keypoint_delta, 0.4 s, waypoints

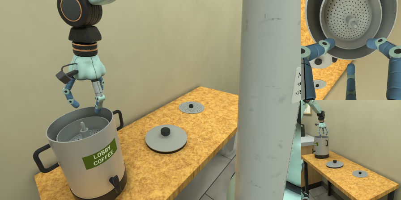R -201 206 444, -18 98 7, -68 -18 71, 65, tips 0 -41 147, 35 21 147, -34 20 147. Base. Camera 521, -4 43 90, 100 9 0

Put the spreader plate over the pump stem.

R622519586449504544464451557t500496500i504502500m495503500 B500500500
